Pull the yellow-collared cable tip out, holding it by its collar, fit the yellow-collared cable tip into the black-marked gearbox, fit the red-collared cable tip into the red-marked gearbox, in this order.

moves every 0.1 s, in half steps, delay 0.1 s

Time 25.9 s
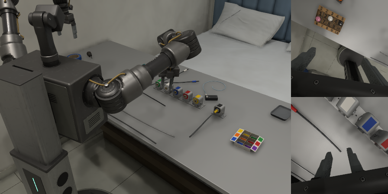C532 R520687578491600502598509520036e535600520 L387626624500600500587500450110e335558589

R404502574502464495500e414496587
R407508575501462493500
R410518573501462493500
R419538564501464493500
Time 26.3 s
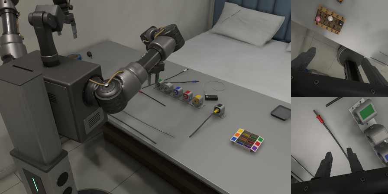C532 R503688592494600501590505543036e518600536 L387626624500600500587500450110e335558589

R433558553499466494500
R451570539501470493500
R462572530502474495500
R475558521503482496500
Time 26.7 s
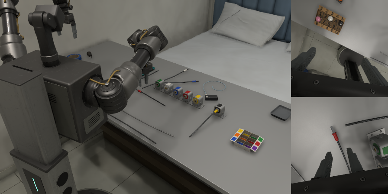C532 R491697601498600499580502560036e507606545 L387626624500600500587500450110e335558589

R484540513502488499500
R494518506
R498506501500498500500
hold
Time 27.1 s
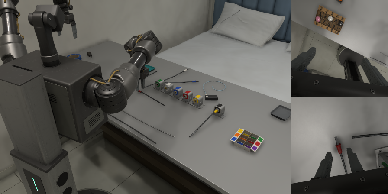C532 R488706604500600500574500567036e502612548 L387626624500600500587500450110e335558589

hold
R500500500
R500502500500498500490
R502506499500496500500
R502510499502496499500
R502512499502496499500
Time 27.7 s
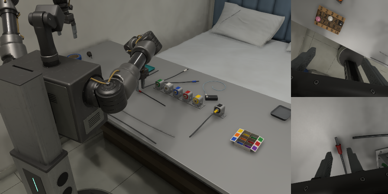C532 R488706604500600499573501568026e502613548 L387626624500600500587500450110e335558589

R500512500500496500500
R502512499500496500500
R500510500
R502510499
